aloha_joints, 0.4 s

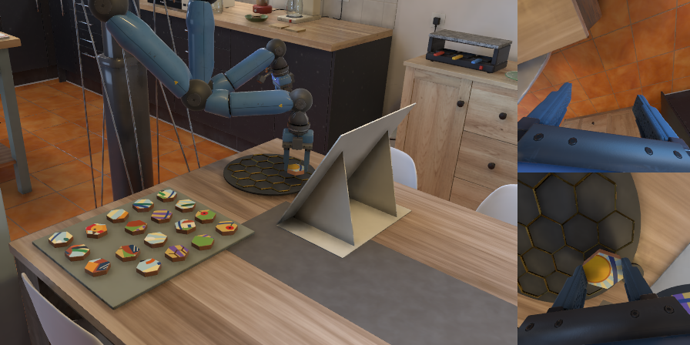R joints -33 37 59 0 -96 93, 556 91 807, 0 0 -100, 87 49 0, 53. L joints 52 -9 132 0 -110 0, 276 466 864, 14 18 -97, -79 62 0, 94. Torso joints 640. Base. Camera 1376 -1329 1568, -51 75 -43, 82 57 3
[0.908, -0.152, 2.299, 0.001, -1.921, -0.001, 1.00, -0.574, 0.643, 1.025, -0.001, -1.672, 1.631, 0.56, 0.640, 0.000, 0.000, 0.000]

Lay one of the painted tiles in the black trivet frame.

[0.908, -0.153, 2.300, 0.001, -1.922, 0.000, 1.00, -0.639, 0.775, 0.754, 0.005, -1.525, 1.828, 0.46, 0.640, 0.000, 0.000, 0.000]
